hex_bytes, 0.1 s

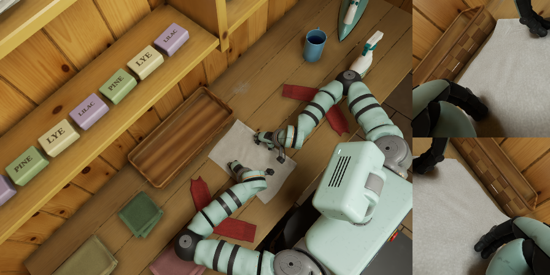R 90 1205 476, 0 100 0, -82 0 57, 37, tips 13 15 105, 17 64 106, 4 64 105. L -16 1205 364, -1 100 0, 62 0 -78, 38, tips 13 -14 105, 17 -65 105, 4 -64 105. Base. Camera 2059, -11 91 39, 99 12 0

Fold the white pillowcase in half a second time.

8008008008008008008968008008008008008008008008007FF8047FE800800800883800800800800800800800800800800800800
